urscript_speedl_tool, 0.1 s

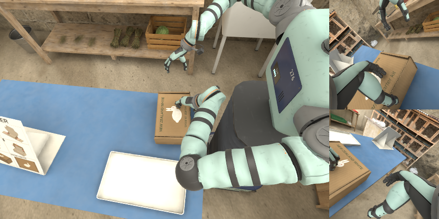R 13 671 595, 2 98 -21, -100 0 -8, 70, tips 13 -2 104, 18 80 105, 3 81 105. L 57 730 413, 3 100 8, 92 1 -39, 58, tips 12 -4 105, 18 -74 106, 3 -75 105. Base. Camera 1616, -6 87 49, 100 7 0

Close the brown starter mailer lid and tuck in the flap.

speedl(in_tool([0.000, 0.000, 0.000, 0.00, 0.00, 0.00]), a=5) # right
rq_move(34) # right
set_thumb([0.000, 0.000, 0.000]) # right
set_index([0.000, 0.000, 0.000]) # right
set_middle([0.000, 0.000, 0.000]) # right
speedl(in_tool([-0.001, 0.001, -0.012, 0.00, 0.00, 0.00]), a=5) # left
rq_move(72) # left
set_thumb([0.000, 0.014, 0.000]) # left
set_index([0.000, -0.025, 0.001]) # left
set_middle([0.000, -0.024, -0.002]) # left
set_base([0.000, 0.000, 0.00])
